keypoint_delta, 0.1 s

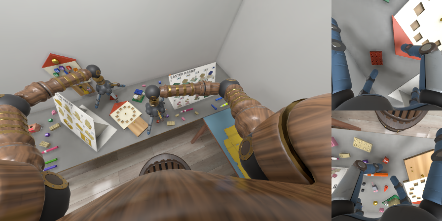R -70 753 377, 0 100 0, -95 0 32, 39, tips 0 -30 178, 146 0 158, 0 29 179, -146 0 158. L -469 787 579, 0 100 0, 77 0 -63, 100, tips 0 67 179, 146 0 158, 0 -53 179, -146 0 158. Base. Camera 857, 0 87 49, 100 0 0

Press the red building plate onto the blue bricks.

R500500500504500499496500502t500500500i500500500m500500500r501500500 L496502506472501502527500497t500488499i500500500m500512493r500500500 B500500500
